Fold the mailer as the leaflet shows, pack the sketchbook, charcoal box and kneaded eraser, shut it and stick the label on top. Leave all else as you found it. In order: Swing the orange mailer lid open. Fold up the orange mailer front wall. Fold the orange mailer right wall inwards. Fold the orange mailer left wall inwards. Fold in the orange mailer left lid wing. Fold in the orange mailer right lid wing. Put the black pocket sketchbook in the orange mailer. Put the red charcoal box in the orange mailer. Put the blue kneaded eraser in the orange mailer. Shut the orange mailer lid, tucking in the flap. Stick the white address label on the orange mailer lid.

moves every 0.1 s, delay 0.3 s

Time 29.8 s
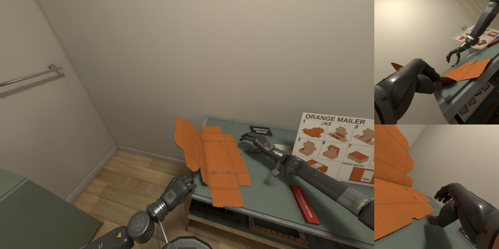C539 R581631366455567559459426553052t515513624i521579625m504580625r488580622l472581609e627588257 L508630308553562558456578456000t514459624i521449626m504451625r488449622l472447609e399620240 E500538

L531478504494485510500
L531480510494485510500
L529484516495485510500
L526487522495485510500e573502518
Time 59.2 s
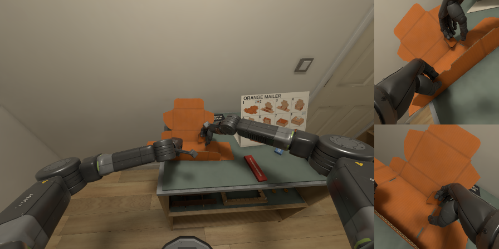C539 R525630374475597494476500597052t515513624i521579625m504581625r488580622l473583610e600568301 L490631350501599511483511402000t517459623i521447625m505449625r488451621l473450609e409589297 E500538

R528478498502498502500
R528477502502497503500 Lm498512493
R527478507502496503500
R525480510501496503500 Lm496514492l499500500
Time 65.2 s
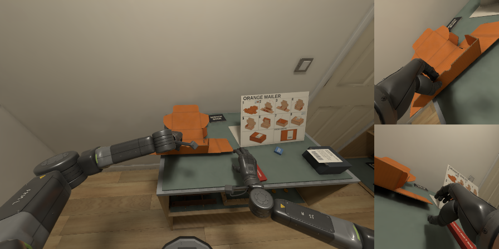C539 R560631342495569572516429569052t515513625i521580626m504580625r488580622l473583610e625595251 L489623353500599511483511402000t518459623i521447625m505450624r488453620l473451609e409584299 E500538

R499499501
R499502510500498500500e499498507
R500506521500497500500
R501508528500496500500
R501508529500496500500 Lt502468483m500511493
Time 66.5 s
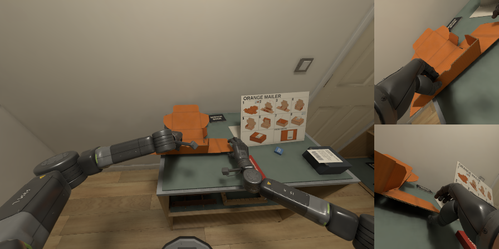C539 R560635365491569572512429570052t515513625i521580626m504580625r488580622l473583610e618598263 L489623353500599511483511402000t517459623i521447625m503449624r488453620l473451609e409585299 E500538

R499494499500499500500 L499512493
R499489499500498501500t500501499 L499511494
R499486499 L499511494
R499487499500499501500t499501499 L499511493e500503498
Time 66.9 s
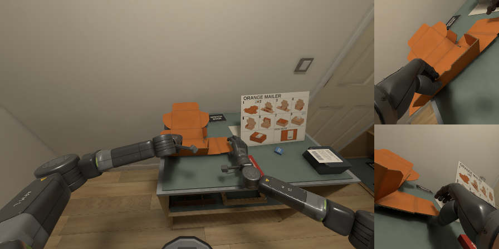C539 R560635366490569572512429570053t515513625i521580626m504580625r488580622l473583610e618598263 L490628351500599511483511402000t517460623i521447625m503450624r488453620l473451609e409587297 E500538

R499491499500499501500 L499508495
Lt501467483m502506497r501502500
R499498500
Rt501502500 Lt501467482m501507496r500501500
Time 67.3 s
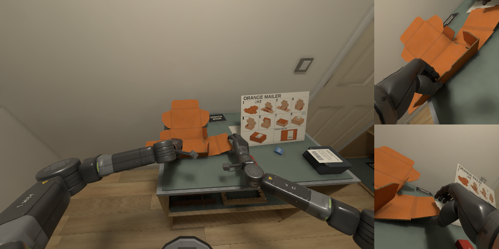C539 R560630366488569571512430570053t515512624i521580626m504580625r488580622l473583610e620596263 L490632349500599512483512402000t518460623i521447625m503450623r488455619l473451609e409589296 E500538

Lm500510495
Rt501502501
Lm502505498
R498498501 Lt501466482m502503499
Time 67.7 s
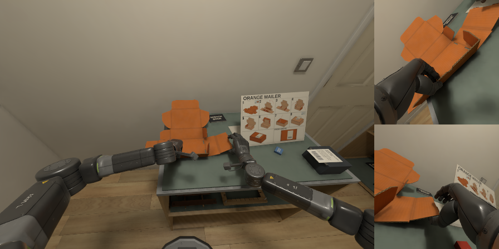C539 R560629366487569571512430570053t514513624i521580626m504580625r488580622l473583610e620596263 L490632349500599512483512402000t517460624i521447625m504450624r488455620l473451609e409589296 E500538

Rt501502500
Lm501508496
hold
hold
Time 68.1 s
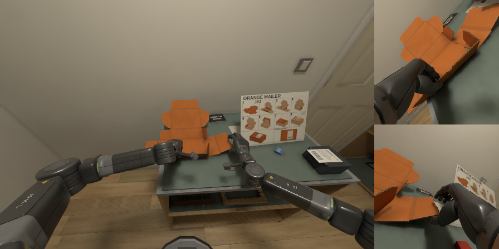C539 R559629366487569571512429570053t514513625i521580626m504580625r488580622l473583610e620596263 L490632349500599512483512402000t517460624i521447625m503450624r488455620l473451609e409589296 E500538

R499499504500499500500 L497505503498498500500
R498497507500498500500t501501500 L497506507498497500500m501506497
R494489506499496501500 L497506509499496501500
R490480503498495502500 L496506509499496501500
R487476501497495503500 L496506510499496500500
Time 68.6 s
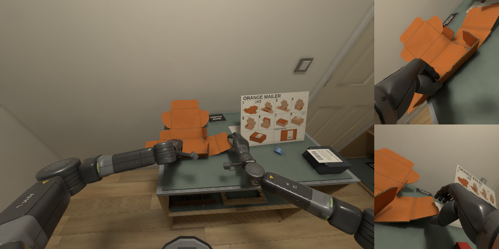C539 R559629367487569571511429570052t515513625i521580626m504580625r488580622l473583610e620595264 L490632350501599511485511402000t517460624i521447625m503451624r488455620l473451609e410589297 E500538

R486477502495494503500t501501500 L496506510499496500500
R483478503494493503500
R481479503492492502500 L497507503
R478483502490492501500e501478518 Lt500468483m502507496r501505498
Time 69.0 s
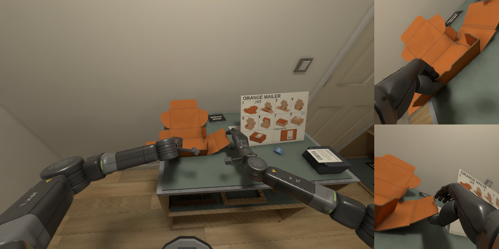C539 R556622368480570569509431572052t515513625i521580626m504580625r488580622l473583610e621592266 L490631353500599511489511401000t517460623i521447625m503450624r488453621l473451609e411589298 E500538

R477485503489494502500t501501499e498478521
R476487502491497504500
R476488500494500506500 Lm501509495
R480492499495505506500
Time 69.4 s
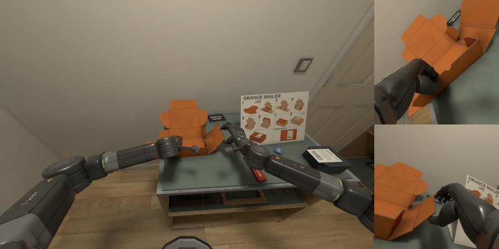C539 R546613368470578556501442581052t515513625i521580626m504580625r488580622l473583610e621582274 L489631354500599511491511401000t517459623i521447625m504450624r488452621l473451609e412589298 E500538

R485495501493509505500
R488498503489509503500
R490500503485507500500t502500501
R491502504482505498500
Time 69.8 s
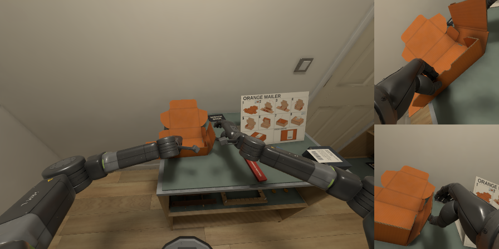C539 R538609368465580549509451587051t515514624i521580626m504580625r488580622l473583610e617583280 L490631354500599511491511401000t517459623i521447625m504450624r488452621l473451609e412589298 E500538

R492502504484502498500
R497500501496498499500
R504498498509496500500
R508498497516494501500
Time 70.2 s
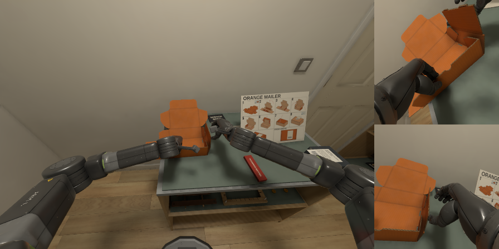C539 R534610369469588535517469593051t515514624i521580626m504580625r488580622l473583610e612580287 L490631354500599511491511401000t517459623i521447625m504450624r488452621l473451609e412589298 E500538

R508498497516494501500t500499500e516506479
R509499497514493500500
R510501498511493498500
R515506500507495495500
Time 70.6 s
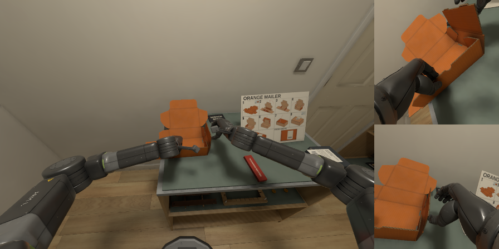C539 R535610369467586539512463592051t516514625i521580626m504580625r488580622l473583610e614581284 L490631354500599511491511401000t517459623i521447625m504450624r488452621l473451609e412589298 E500538

R521510501505499493500t500499500
R525514500508503495500
R525517498512507498500
R524522497512509498500e500522479 Lt499468483r501506497
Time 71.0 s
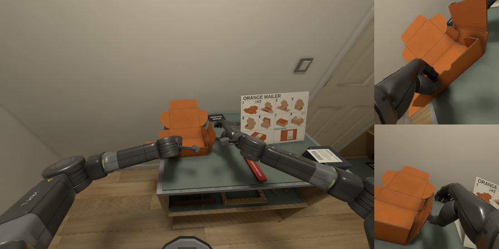C539 R542611368467580551501447585052t516514625i521580626m504580625r488580622l473583610e621582275 L490631354500599511491511401000t517459623i521447625m504450624r488452621l473451609e412589298 E500538

R522526497510510496500t499500500e497521484
R518529499507509496500e494521488
R513530500505507497500e492520492
R508519501503505498500 Lr502507497
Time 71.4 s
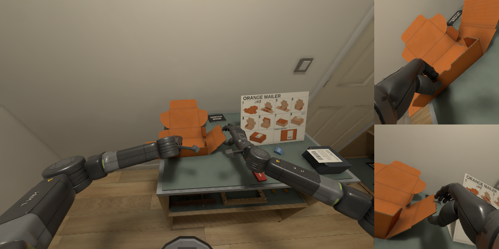C539 R554619368477572565507434575052t516513625i521580626m504581625r488580622l473583610e621591266 L489631354500599511491511401000t517459623i521447625m504450624r487452621l473451609e412589298 E500538

hold
hold
hold
R504499501495496504500t500494500i500506500m500505500r500506500l500505500 L498503500t499483493i500511496m500505498r501504498
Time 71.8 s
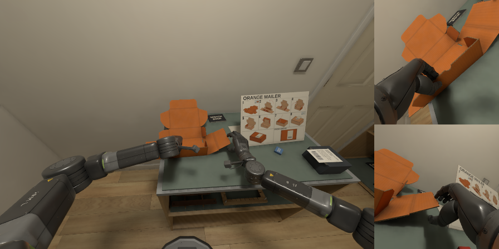C539 R559629368485568572511429570052t515513624i521580626m504581625r488580622l473583610e619596264 L489631354500599511490511401000t517459623i521447625m504450624r487453621l473451609e412589298 E500538

R509500502490492509500t500489500i500511500m500511500r500512500l500510498 L499500500t500501500i500501500m500501500r499500500
R512500501488490511500t500485500i500515500m500515500r500515500l500512496 L499499501i499499500m500499500r500499500l500499500
R510502498488490511500 Lt500501500i499498500m500498500r500498500l500498500
R506502496489490512500 Lt499500500i500498500m500497500r500497500l500497500
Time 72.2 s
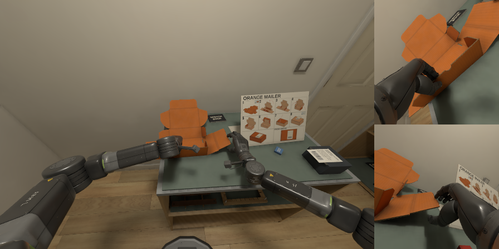C539 R560629368480571567511433574058t515510625i521584626m504583625r488584622l473587610e622592263 L490631354500599511491511401000t517460623i522447626m504449625r487452622l473451609e412588298 E500538

R502504494489490512500 Lt499501500i500497500m500497500r500497500l500496500
R500504493488490511500 L499499499t499508500i500492500m500490500r500490500l499487500
R498504494488490511500 Lt499515500i500487500m500485501r500485500l499483501
R498504495489491511500 Lt499515500i500486500m500484501r500481500l499485501
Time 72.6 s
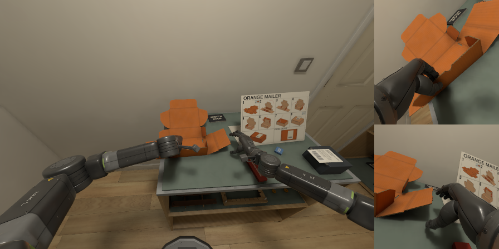C540 R563630367461576552510447584084t515497625i521596626m504596625r487596622l473597606e626586261 L489631354499599510491510401002t517463624i521445626m504447625r487451622l473449609e412588298 E500538

R497504494489491511500 L499497499t499509500r500488500l500489500
R497504494489490511500 L499489498r500492500l501493500
R497504495488490511500 L499481497
R496505495488490511500 L499477497
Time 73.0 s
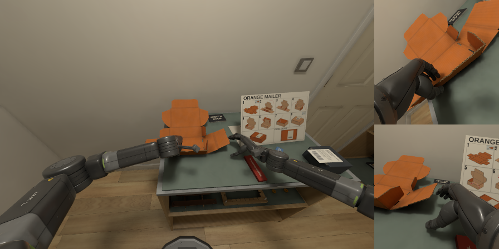C540 R562633363441575531504464593085t515497624i521596626m504596625r487597622l473597606e628579264 L489631354499599510491510401028t516475624i521432626m504433625r487435622l472432609e412588298 E500538

R495504495489491510500 L497477498499499499500e498487505
R496503496493494506500 L488482504497496495500
R498500498498498502500 L477490511494492490500
L471498517493490487500
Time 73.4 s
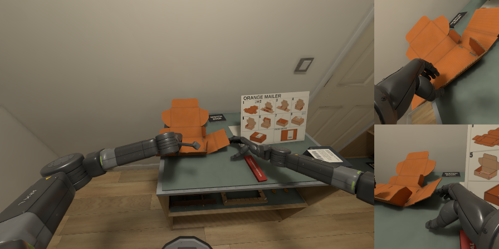C540 R560635361426567509495481598085t515497624i521596626m504596625r487597622l473597606e626572271 L489624353499599511491510401036t515479624i521428626m504428626r487427622l472426609e412586299 E500538

L472501520493490487500
L474504521492490487500
L475506521492489487500
L475507521493489488500
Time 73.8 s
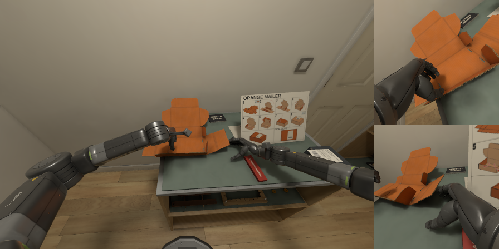C540 R560636359422562501491486599085t515497624i521596626m504596625r487597622l473597606e625572273 L482620357511599504502503400036t515479624i521428626m504428626r487427622l473426609e405584297 E500538

L475507522493490488500
L475507522493490487500
L476507521493489487500
L476509521493490488500e500500500
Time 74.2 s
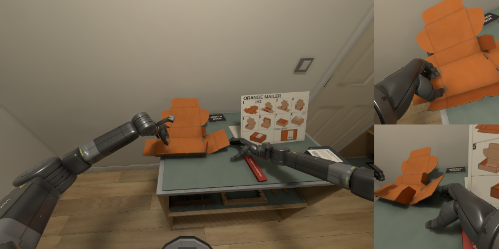C540 R560636359422563501491486599085t515497624i521596626m504596625r487597622l473597606e625572273 L472622366530595495517490402036t515479624i521428626m504428626r487427622l473426609e401585293 E500538

L477509521493490488500
L477508522494489487500
L477509521493489487500
L477510521493490488500
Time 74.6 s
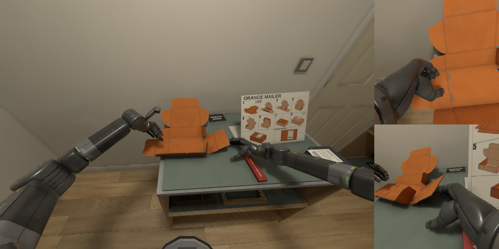C540 R560636359422563501491486599085t515497624i521596626m504596625r487597622l473597606e625572273 L461626377551585491529472408036t515479624i521428626m504428626r487427622l473426609e401586292 E500538

L478509522493490488500
L478509522493489488500
L480509520493490489500
L498506512496494493500
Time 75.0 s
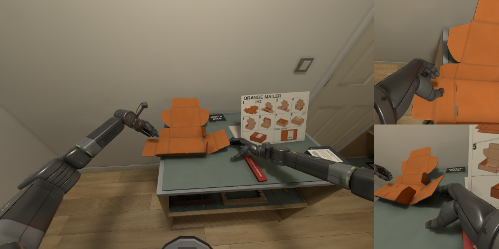C540 R560636359422563501491486599085t515497624i521596626m504596625r487597622l473597606e625572273 L452630387568573491536457417036t515479624i521428626m504428626r487427622l473426609e406587295 E500538

L516503504
L515500501
hold
L499499499
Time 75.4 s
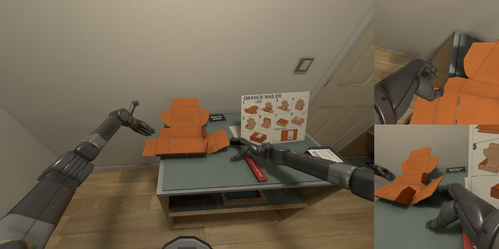C540 R560636359422563501491486599085t515497624i521596626m504596625r487597622l473597606e626572273 L448633394578562494538445426036t515479624i521428626m504428626r487427622l473426609e413585299 E500538

hold
hold
hold
hold
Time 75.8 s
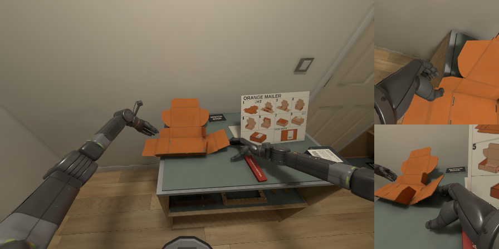C540 R560636359422563501491486599085t515497624i521596626m504596625r487597622l473597606e625572273 L452633395578563494538445426036t515479624i521428626m504428626r487427622l473426609e414586300 E500538

R499499498 L499499498
hold
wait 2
L503498508502502500500
L507497516503505500500
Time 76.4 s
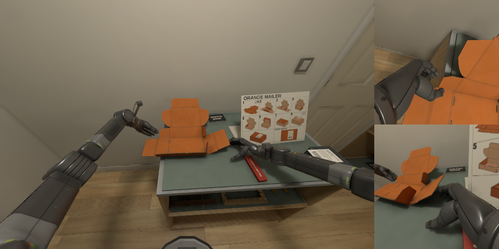C540 R560636359422563501491486599085t515497624i521596626m504596625r487597622l473597606e626572272 L452633395578563494538445426036t515479624i521428626m504428626r487427622l473426609e414586300 E500538

L515498512502504500500
L519500504
L512500499
hold
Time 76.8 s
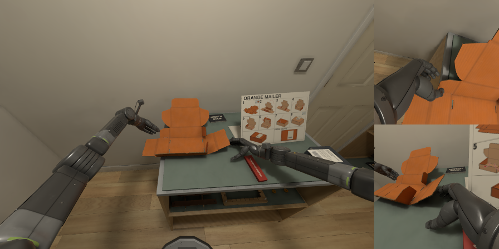C540 R560636359422563501491486599085t515497624i521596626m504596625r487597622l473597606e625572272 L455633399578563492535447423036t515479624i521428626m504428626r487427622l473426609e422582305 E500538

hold
hold
L507500500t500497501i500503500m500504500r500503500l500502500
L514500500t500495501i500506500m500506500r500505500l500504500
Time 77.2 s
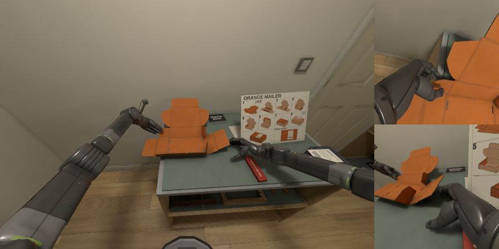C540 R560636359422563501491486599085t515497624i521596626m504596625r487597622l473597606e625572272 L458633399577563492535447422036t515479624i521428626m504428626r487427622l473426609e423583305 E500538

L517500500t500495500m500506500r500505500l500504500
L515500499t500494500i500506500m500506500r500505500l500505500
L510499498t500494500i500506500m500506500r500505500l500505500
Lt500495500i500506500m500506500r500505500l500505500
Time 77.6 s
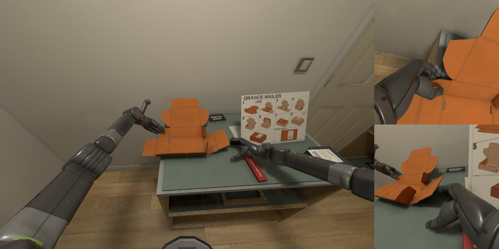C540 R560636359422563501491486599085t515497624i521596626m504596625r487597622l473597606e625572272 L463634400577563492535447423027t515475625i521433626m504433626r487431622l472429609e426583305 E500538

L499498498t500495500i500506500m500506500r500505500l500506500
L499497497t500495500i500506500m500506500r500505500l500506500
Lt500495500i500506500m500506500r500505500l500506500
L500498498t500494499i500507499m500506499r500505500l500506500
